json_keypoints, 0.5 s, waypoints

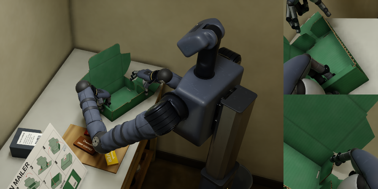R 485 -156 87, 28 -2 -96, 96 -10 28, 96, tips 15 -12 123, 24 104 125, 7 106 125, -10 40 66, -21 39 60. L 534 60 48, 1 -1 -100, 10 100 -1, 3, tips 15 -36 124, 25 -54 125, 3 -54 126, -10 -43 56, -22 -41 51. Base. Camera -499 1075 1486, 45 -58 -68, -76 -64 4
{"right": {"points": [452.2, -153.3, 202.0, 429.9, -150.6, 70.6, 540.8, -161.7, 102.8], "thumb": [14.8, -11.9, 123.0], "index": [23.8, 104.5, 124.8], "middle": [6.6, 106.0, 125.4], "ring": [-9.9, 40.4, 65.8], "little": [-21.5, 38.8, 59.6]}, "left": {"points": [532.2, 60.9, 168.3, 534.6, 71.3, 48.2, 532.4, 48.6, 48.4], "thumb": [15.2, -36.4, 123.7], "index": [24.8, -54.1, 125.2], "middle": [2.6, -54.4, 125.8], "ring": [-9.8, -42.8, 56.1], "little": [-21.9, -41.4, 51.4]}, "base": [0.0, 0.0, 0.000]}

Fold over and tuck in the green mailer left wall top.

{"right": {"points": [490.4, -154.1, 195.9, 447.6, -145.8, 70.1, 560.0, -166.9, 83.2], "thumb": [15.1, -9.5, 124.4], "index": [23.8, 102.5, 125.8], "middle": [6.6, 103.0, 125.4], "ring": [-9.9, 40.2, 65.3], "little": [-21.1, 38.9, 59.4]}, "left": {"points": [532.2, 61.8, 160.4, 533.3, 70.8, 40.3, 531.4, 50.9, 40.4], "thumb": [23.9, -72.3, 104.7], "index": [18.7, -32.1, 113.2], "middle": [4.9, -42.3, 119.8], "ring": [-10.0, -42.2, 55.6], "little": [-21.3, -40.5, 52.2]}}
